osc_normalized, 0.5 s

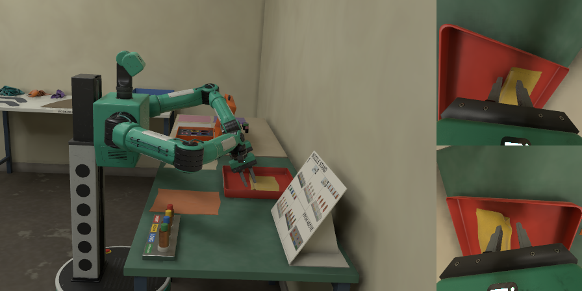R 639 -188 56, 39 -1 -92, -91 -18 -38, 31. L 642 24 57, 40 0 -92, 90 18 39, 30. Base. Camera 433 -2031 713, 3 97 -26, 100 -2 5

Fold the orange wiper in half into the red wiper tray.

[-0.104, 0.001, 0.196, -0.002, 0.168, 0.001, 0.29, -0.106, -0.001, 0.197, 0.000, 0.166, -0.001, 0.29, 0.000, 0.000, 0.000]
